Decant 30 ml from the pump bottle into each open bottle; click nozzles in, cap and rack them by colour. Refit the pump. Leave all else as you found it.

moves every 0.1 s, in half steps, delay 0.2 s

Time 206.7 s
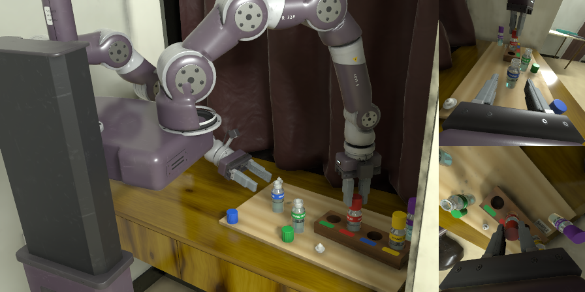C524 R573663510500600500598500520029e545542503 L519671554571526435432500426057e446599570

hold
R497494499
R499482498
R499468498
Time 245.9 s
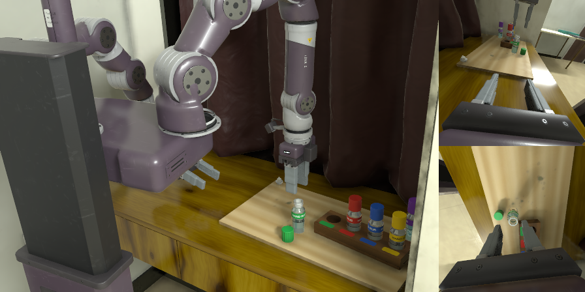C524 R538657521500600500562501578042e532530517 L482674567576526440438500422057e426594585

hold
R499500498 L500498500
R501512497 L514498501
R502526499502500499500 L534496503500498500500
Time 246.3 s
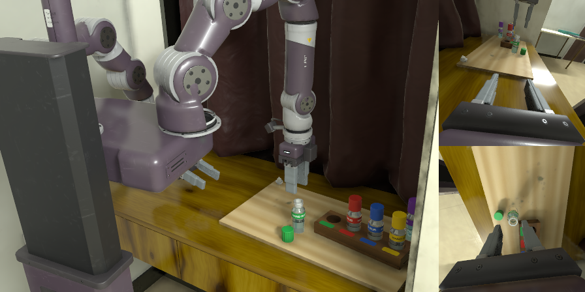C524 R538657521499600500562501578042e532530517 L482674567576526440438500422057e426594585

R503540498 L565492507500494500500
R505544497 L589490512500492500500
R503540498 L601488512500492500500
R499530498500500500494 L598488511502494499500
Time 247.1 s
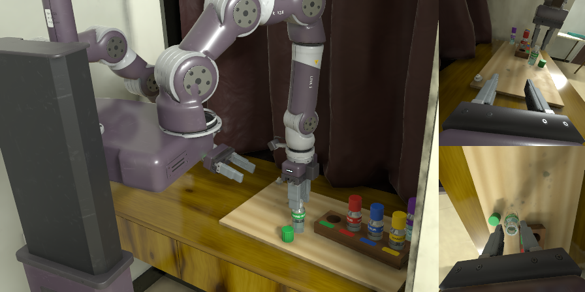C524 R540669520499600500562500578036e538542519 L511672570579526444442500418057e439598578

hold
R497498499500500500484
L498498501
hold
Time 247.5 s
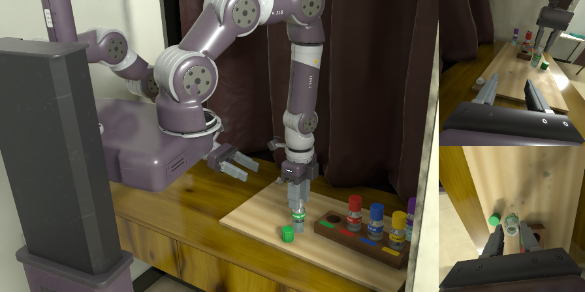C524 R540669520500600500562500578027e537542519 L512671570579526445443500418057e440598578

L497498499
hold
R497498499502500499496
hold
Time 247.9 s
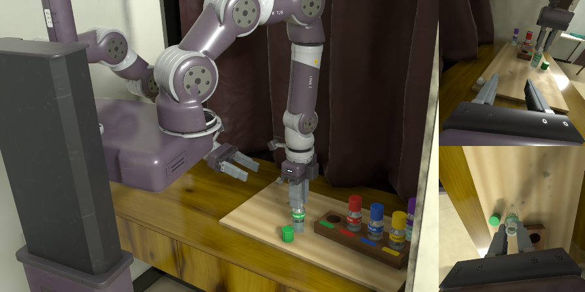C524 R540669521499600500562500578023e537542519 L513671571579526445443500418057e440598578

hold
hold
hold
Re493500497 Le499502498
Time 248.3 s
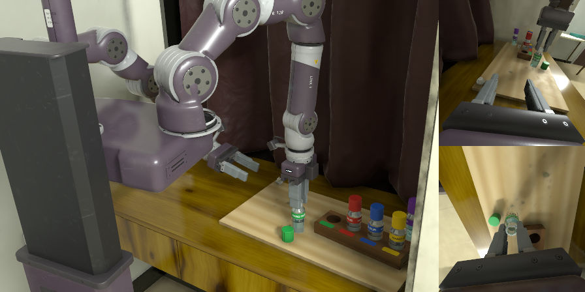C524 R540669521500600501562500578022e538542519 L513671571579526445443500418057e440598578

hold
R497490499498500501500
R498476501497500502500
R493468511495492503500
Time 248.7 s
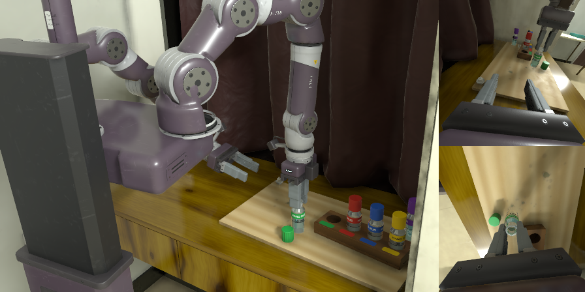C524 R539669520500600500562500578022e537542518 L512672570579526445443500418057e440598577

R484470531494478506500
R473480556495464503500
R468492578497452502500
R458500593501442502500
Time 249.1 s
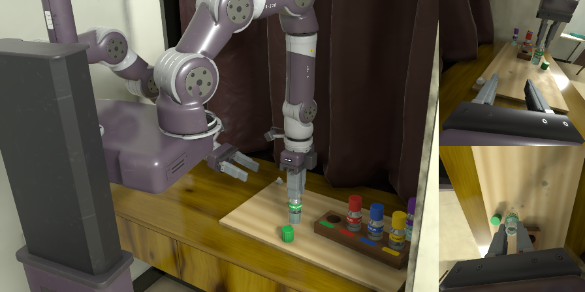C524 R538663525496600497554504584022e533537520 L513671570579526445443500418057e440598577

R454502602501434502500
R455502604503434501500
R457500599505438501500
R462504584508448502500
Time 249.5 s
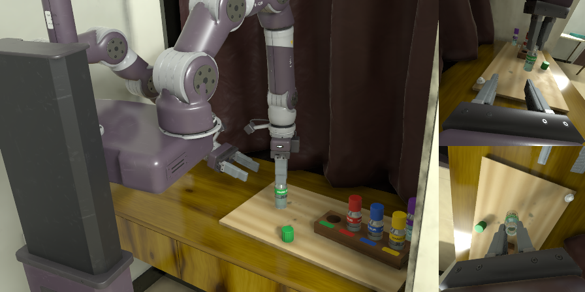C524 R530663545498600494514506599022e522537535 L513672571579526445443500418057e440598577

R472512566507460500500
R480522545507472500500
R490528522506486499500
R497524507504496500500
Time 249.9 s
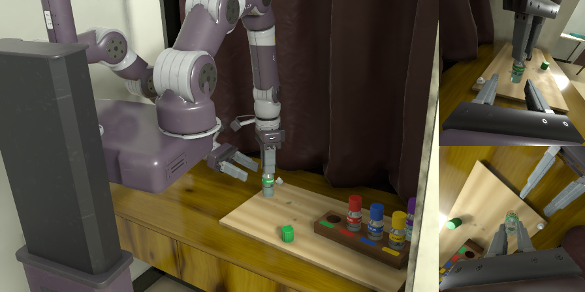C524 R523665562499600497479503598022e513540545 L512671571579526445443500418057e440598577

hold
hold
R499500498
hold
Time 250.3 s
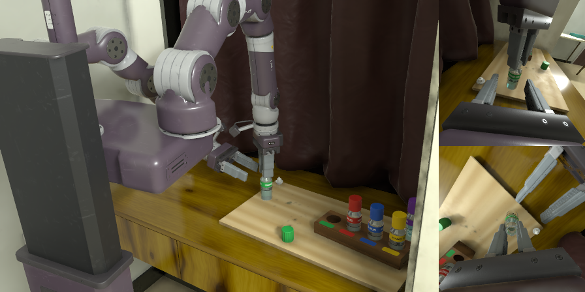C524 R522669564499600500476500597022e513544547 L512671571579526445443500418057e440598577

hold
hold
hold
hold
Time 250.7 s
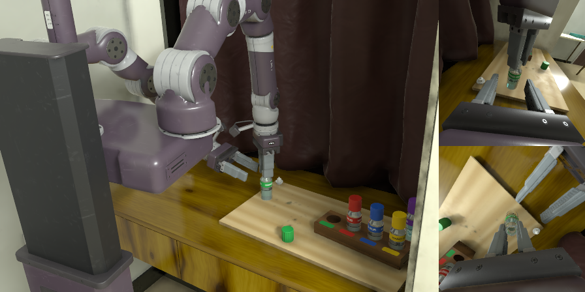C524 R522669564499600500476500597022e513544547 L512671571579526445443500418057e440598577

hold
hold
hold
hold
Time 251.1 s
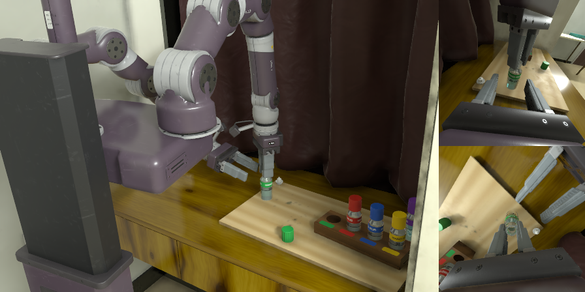C524 R522669564499600500476500597022e513544547 L512671571579526445443500418057e440598577

hold
hold
hold
hold
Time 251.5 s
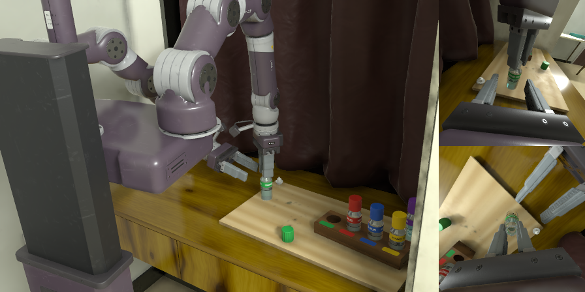C524 R522669564499600500476500597022e513544547 L512671571579526445443500418057e440598577

hold
R499500498500500500514
hold
hold
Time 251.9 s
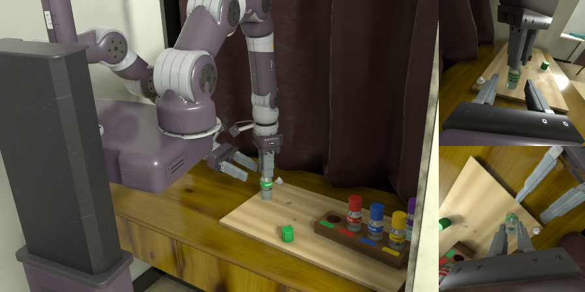C524 R522669564499600500476500597031e513544547 L512671571579526445443500418057e440598577

hold
hold
R497488499
R498474501
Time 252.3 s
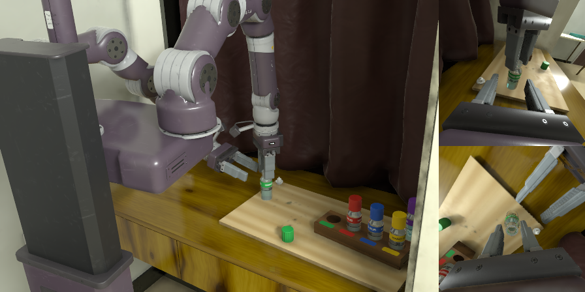C524 R522669564499600500476500597036e513545547 L512671571579526445443500418057e440598577

R504462511
R517454527500500500496
R528462546
R536480563
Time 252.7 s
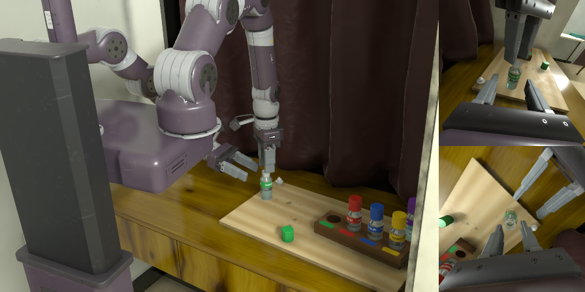C524 R523663565499600500476500597036e512541546 L512671571579526445443500418057e440598577

R536500563
R530512554
R524534539
R517558527502500499497
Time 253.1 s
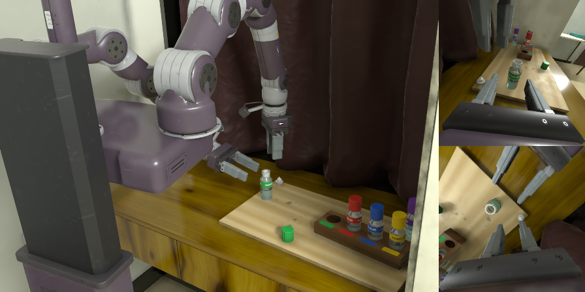C524 R530661578499600499476500597032e513542547 L513672571579526445443500418057e440598577

R510564517
R507550512
R501530506
hold
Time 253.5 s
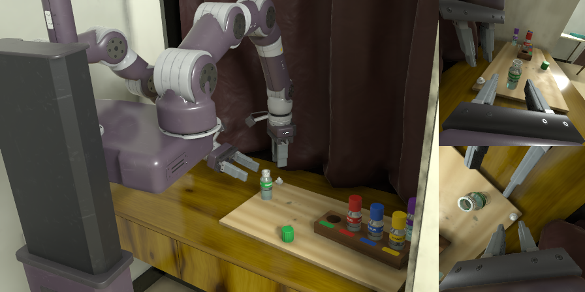C524 R534672584499600499476500597029e516554551 L513671571579526445443500418057e440598577

hold
hold
R499502498502500499495
R499514498
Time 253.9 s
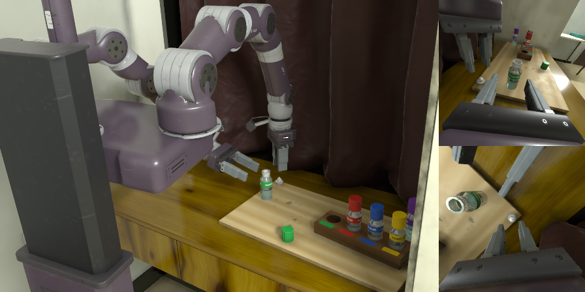C524 R534674584499600500476500597029e516558552 L512671571579526445443500418057e440598577

R496528498500500500494
R495538499
R495542499
R497538499
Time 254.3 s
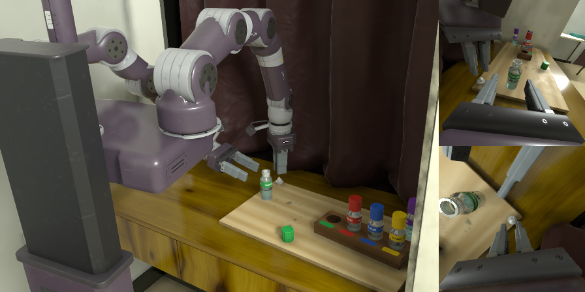C524 R534679584499600500476500597018e516561552 L512671571579526445443500418057e440598577

R497530499
R499516498
hold
hold
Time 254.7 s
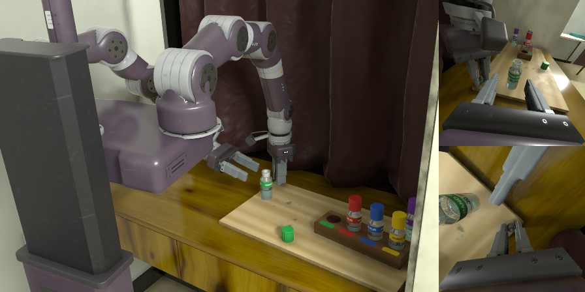C524 R533686584499600500476500597018e516569553 L512671571579526445443500418057e440598577

hold
R499502498499500498491
hold
R497502499500500500500
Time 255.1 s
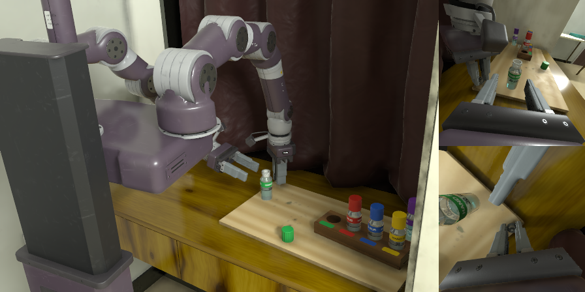C524 R533686584499600500476500597018e516569553 L512671571579526445443500418057e440598577

hold
R497502499500500500497
hold
hold
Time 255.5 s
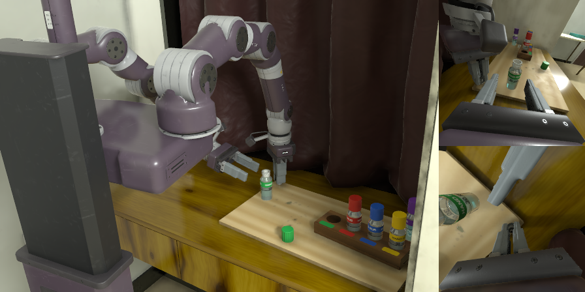C524 R533686584500600500476500597011e516569553 L512671570579526445443500418057e440598577

R499484498
R498466497501496502500
R492442491501486502500
R485426479500472500500
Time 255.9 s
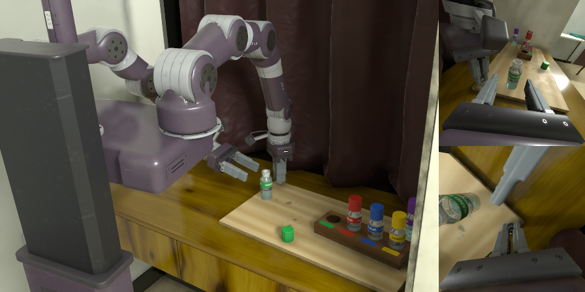C524 R534684584500600500475500597011e516568553 L513672571579526445443500418057e440598577

R479412466500458500500
R473410451500448500500 L498498497
R468418440498442501500 L505502490
R464434433498442501500 L515504479500500500497
